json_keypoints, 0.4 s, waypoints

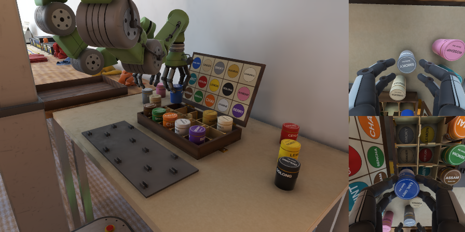R 461 36 905, 0 0 -100, -100 -1 0, 34, tips 18 -25 146, 18 25 146, -18 25 146, -18 -25 146. L 453 244 876, -1 0 -100, 100 0 -1, 50, tips 18 33 146, 18 -33 147, -18 -33 146, -18 33 147. Base. Camera -155 -707 1189, 58 71 -39, 78 -63 1
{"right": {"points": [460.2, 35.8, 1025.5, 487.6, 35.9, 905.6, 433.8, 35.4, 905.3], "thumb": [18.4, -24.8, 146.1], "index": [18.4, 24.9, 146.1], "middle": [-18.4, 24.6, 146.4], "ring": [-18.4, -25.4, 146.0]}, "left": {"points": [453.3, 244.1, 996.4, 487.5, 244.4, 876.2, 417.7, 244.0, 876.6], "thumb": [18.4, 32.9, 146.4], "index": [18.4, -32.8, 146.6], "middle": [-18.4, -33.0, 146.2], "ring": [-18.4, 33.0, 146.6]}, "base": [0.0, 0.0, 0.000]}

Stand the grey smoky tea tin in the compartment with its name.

{"right": {"points": [460.5, 36.3, 989.9, 480.5, 36.4, 870.0, 441.3, 36.0, 869.9], "thumb": [18.2, -13.8, 142.7], "index": [21.4, 9.9, 142.1], "middle": [-15.4, 8.6, 141.4], "ring": [-15.4, -9.4, 141.0]}, "left": {"points": [452.7, 244.8, 967.8, 483.1, 245.1, 847.6, 420.8, 244.7, 848.0], "thumb": [18.4, 27.9, 146.4], "index": [18.4, -27.8, 146.6], "middle": [-18.4, -29.0, 146.2], "ring": [-18.4, 28.0, 146.6]}, "base": [-0.1, -0.1, 0.000]}
